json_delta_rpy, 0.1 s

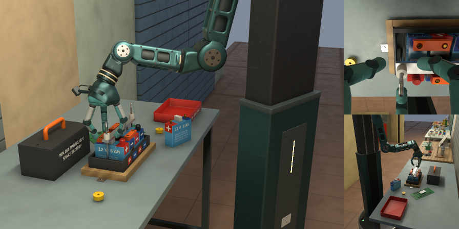R 254 346 921, -1 0 -100, 0 -100 0, 54, tips 0 -35 153, 30 17 152, -30 18 152. Base. Camera -842 1039 1450, 71 -62 -35, -66 -75 0

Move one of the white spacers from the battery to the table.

{"arm": {"position": {"x": -0.4, "y": 0.0, "z": -0.8}}}
